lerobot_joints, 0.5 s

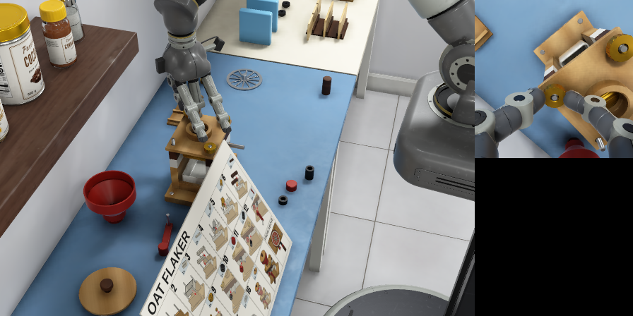R joints 11 43 19 93 -31 55 -144, 649 29 171, -1 1 -100, -81 59 2, 19, tips 0 -21 175, 30 124 158, 0 21 178, -30 126 155. Torso joints 908. Base. Camera 89 1090 1098, 28 -68 -67, -93 -38 -1
{"j1.pos": 11.3, "j2.pos": 43.2, "j3.pos": 19.0, "j4.pos": 93.1, "j5.pos": -31.4, "j6.pos": 55.2, "j7.pos": -143.8, "grip.pos": 12, "thumb_x.pos": 0.0, "thumb_y.pos": -21.5, "thumb_z.pos": 175.1, "index_x.pos": 30.3, "index_y.pos": 124.1, "index_z.pos": 157.5, "middle_x.pos": 0.0, "middle_y.pos": 20.6, "middle_z.pos": 177.6, "ring_x.pos": -30.3, "ring_y.pos": 126.4, "ring_z.pos": 155.4, "t1.pos": 907.6, "forward.pos": 0.0, "left.pos": 0.0, "turn_left.pos": 0.0}

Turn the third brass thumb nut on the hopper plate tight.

{"j1.pos": -0.3, "j2.pos": 41.2, "j3.pos": 3.4, "j4.pos": 94.0, "j5.pos": -17.1, "j6.pos": 52.4, "j7.pos": -89.5, "grip.pos": 3, "thumb_x.pos": 0.0, "thumb_y.pos": 0.5, "thumb_z.pos": 165.5, "index_x.pos": 30.3, "index_y.pos": 124.4, "index_z.pos": 157.7, "middle_x.pos": 0.0, "middle_y.pos": -14.9, "middle_z.pos": 159.9, "ring_x.pos": -30.3, "ring_y.pos": 126.3, "ring_z.pos": 155.5, "t1.pos": 906.8, "forward.pos": 0.0, "left.pos": 0.0, "turn_left.pos": 0.0}
